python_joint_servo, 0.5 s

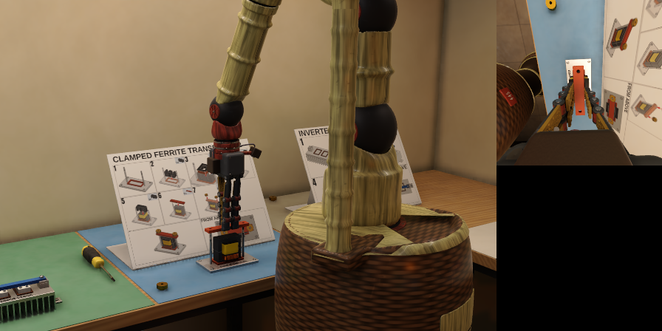R joints 6 1 43 112 0 24 -77, 429 -42 914, 1 0 -100, 94 -34 0, 21. Torso joints 266. Base. Camera -587 1155 1420, 60 -76 -23, -78 -62 0
arm.servo_j([0.110, 0.017, 0.750, 1.952, 0.006, 0.415, -1.336])
arm.gripper.move(0.021)
torso.move(0.266)
base.move(0.000, 0.000, 0.000)

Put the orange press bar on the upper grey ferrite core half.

arm.servo_j([0.110, 0.039, 0.766, 1.941, 0.006, 0.387, -1.336])
arm.gripper.move(0.014)
